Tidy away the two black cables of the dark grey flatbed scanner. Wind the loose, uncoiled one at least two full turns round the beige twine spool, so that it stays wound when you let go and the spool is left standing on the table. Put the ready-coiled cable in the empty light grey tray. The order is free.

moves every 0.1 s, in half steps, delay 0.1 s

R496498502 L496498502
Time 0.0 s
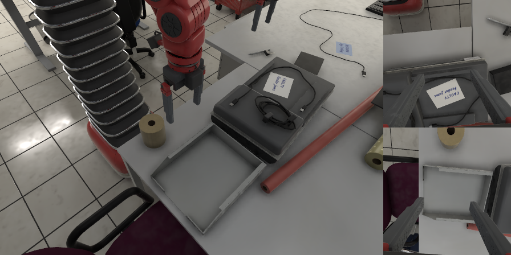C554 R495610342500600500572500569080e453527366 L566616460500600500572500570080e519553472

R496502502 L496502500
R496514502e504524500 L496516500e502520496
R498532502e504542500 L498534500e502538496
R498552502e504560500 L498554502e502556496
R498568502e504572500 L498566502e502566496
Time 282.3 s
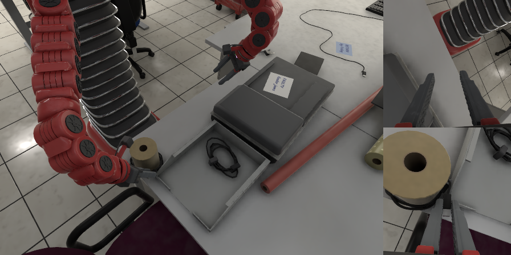C554 R468674329544582536583479448014e419594345 L525645418456587522465461585044e519562427

R494502502
hold
hold
hold
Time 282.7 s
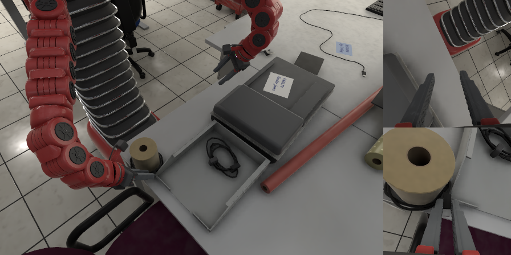C554 R467675329548579537580477445014e417596344 L525645418456587522465461585044e519562427

hold
hold
hold
R496496504
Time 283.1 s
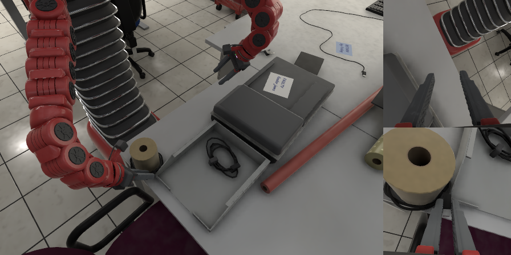C554 R467675329548579537580477445014e417596344 L525645418456587522465460585044e519562427

hold
hold
hold
hold
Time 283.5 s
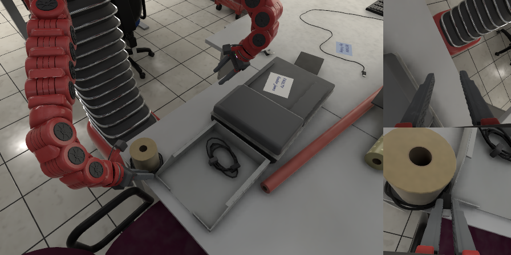C554 R467675329548579537580477445014e417595344 L525645418456587522465460585044e519562427

hold
hold
hold
hold
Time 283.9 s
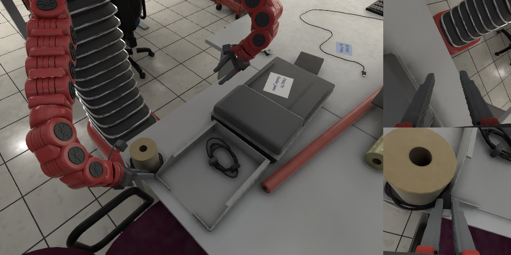C554 R467675329548579537580477445014e417595344 L525645418456587522465460585044e519562427

hold
hold
hold
hold
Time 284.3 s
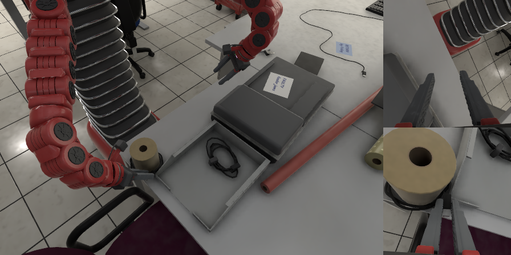C554 R467675329548579537580477445014e417595344 L525645418456587522465460585044e519562427

hold
hold
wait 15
R498496502498500498500
R498498502498498496500
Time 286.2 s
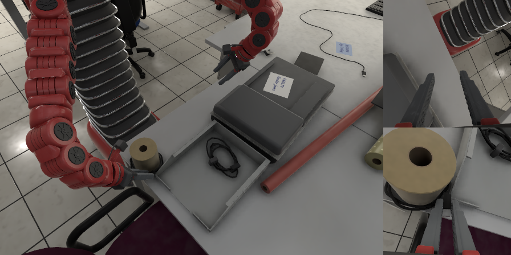C554 R467675329548579537580477445014e417595344 L525645418456587522465460585044e519562427

R496498500496498494500
R494500498496498492500
R494500496495498490500
R492502494495496490500
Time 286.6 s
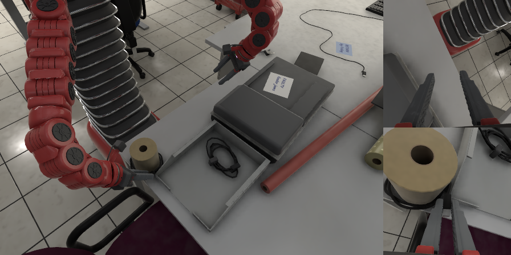C554 R466675329550578536580474446014e416597345 L525645418456587522465461585044e519562427

R492506496493496488500
R494508496493496488500
R494512498493498488500
R496512498493498490500
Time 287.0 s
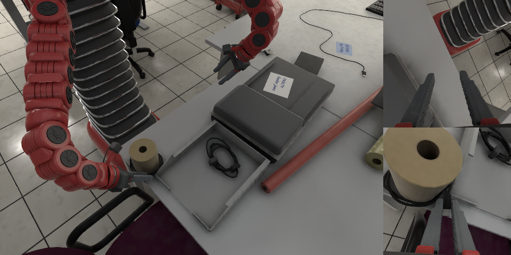C554 R466676328554576535579467449014e412601345 L525645418456587522465460585044e519562427

R498514498493498490500
R498514498493496490500
R498512500
R498508500496498494500
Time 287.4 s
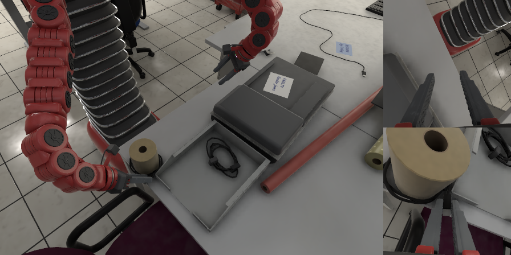C554 R465679327558574534578461451014e410605346 L525645418456587522465461585044e519562427

hold
R498500502498500498500
hold
R498498504
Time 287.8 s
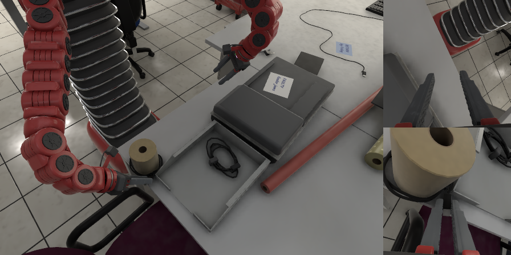C554 R465680327559573533578459452014e408606345 L525645418456587522465461585044e519562427

hold
hold
hold
hold
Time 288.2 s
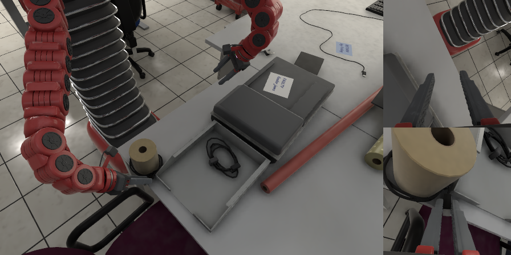C554 R465680327559573533578459452014e408607346 L525645418456587522465461585044e519562427

R500498502498500500512
hold
hold
hold
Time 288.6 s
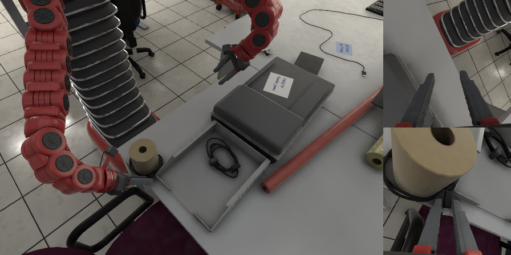C554 R465680326559573533578458453026e408607346 L525645418456587522465460585044e519562427

hold
hold
hold
hold
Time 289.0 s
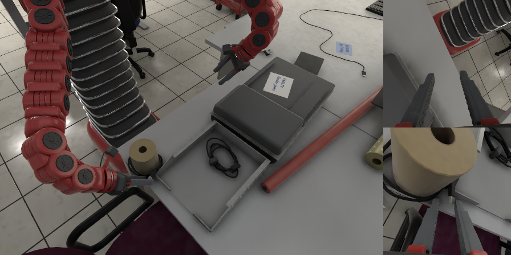C554 R465680326559574533578458453026e409607346 L525645418456587522465460585044e519562427

R500494506
hold
hold
hold
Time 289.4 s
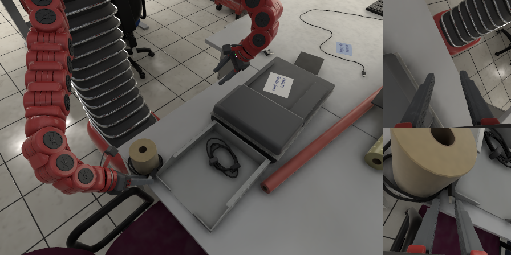C554 R466680327559574533578458453026e409607346 L525645418456587522465460585044e519562427

hold
R500496506500500500474
hold
R504494506
R508494504
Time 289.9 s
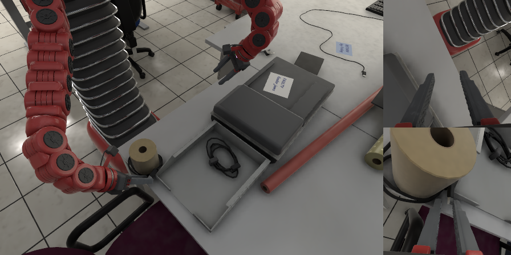C554 R466680327559574533578458453005e409607347 L525645418456587522465460585044e519562427

hold
hold
hold
hold
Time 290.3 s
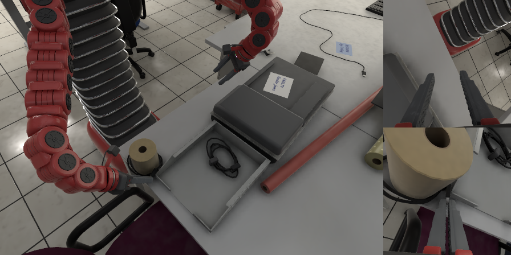C554 R467679327559574533578458453003e410607346 L525645418456587522465460585044e519562427

hold
R498496504500502500500
R494494500498504502500
R490494495494508504500e497520524
R487492491490510505500
R483494489488514507500
